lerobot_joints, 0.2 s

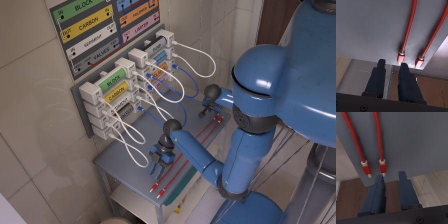R joints -14 -7 107 -26 -96 96, 418 -235 799, 15 -42 -90, 99 10 12, 25. L joints -16 -2 100 -31 -100 97, 432 231 799, 9 51 -86, -99 9 -5, 25. Torso joints 683. Base. Camera -63 728 1831, 45 -56 -70, -81 -59 -5
{"right_j1.pos": -13.6, "right_j2.pos": -6.9, "right_j3.pos": 106.6, "right_j4.pos": -26.3, "right_j5.pos": -95.6, "right_j6.pos": 96.0, "right_grip.pos": 26, "left_j1.pos": -16.3, "left_j2.pos": -1.7, "left_j3.pos": 99.8, "left_j4.pos": -31.2, "left_j5.pos": -100.1, "left_j6.pos": 96.9, "left_grip.pos": 26, "t1.pos": 683.0, "forward.pos": 0.0, "left.pos": 0.0, "turn_left.pos": 0.0}

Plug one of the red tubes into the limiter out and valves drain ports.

{"right_j1.pos": -13.4, "right_j2.pos": -3.5, "right_j3.pos": 101.2, "right_j4.pos": -25.8, "right_j5.pos": -97.7, "right_j6.pos": 99.1, "right_grip.pos": 26, "left_j1.pos": -15.1, "left_j2.pos": -0.1, "left_j3.pos": 95.5, "left_j4.pos": -30.8, "left_j5.pos": -101.4, "left_j6.pos": 99.8, "left_grip.pos": 26, "t1.pos": 683.1, "forward.pos": -0.2, "left.pos": 0.0, "turn_left.pos": 0.0}
